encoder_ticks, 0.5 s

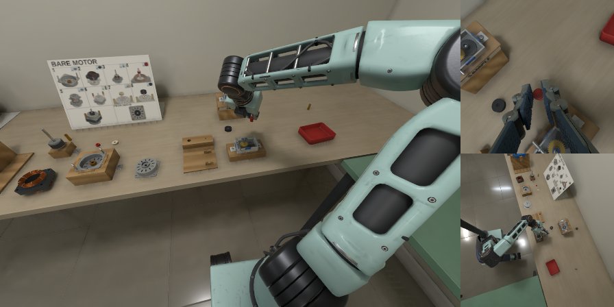R joints -116 -33 -85 118 -80 67 -85, 553 -30 138, 56 -35 -75, -52 -85 0, 17. Torso joints 144. Base. Camera 0 125 502, 69 -9 -72, -12 -99 0
733,1667,1085,3387,1133,2809,1076,17,144,0,0,2048

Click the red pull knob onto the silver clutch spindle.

756,1722,1188,3486,1203,2857,1215,0,144,0,0,2048
